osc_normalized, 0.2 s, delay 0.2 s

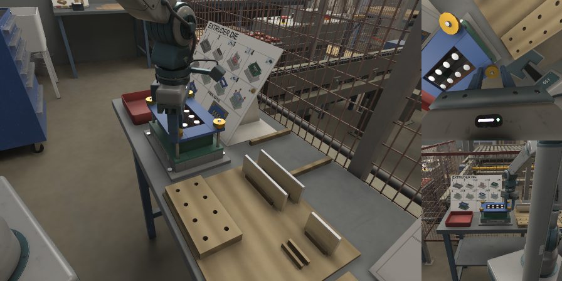R 463 -45 118, -1 0 -100, -81 -58 0, 39. Base. Camera 143 -404 427, 64 51 -57, 64 -76 3

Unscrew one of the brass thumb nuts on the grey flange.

[0.001, 0.001, 0.002, 0.000, 0.006, -0.701, 0.30, 0.000, 0.000, 0.000]
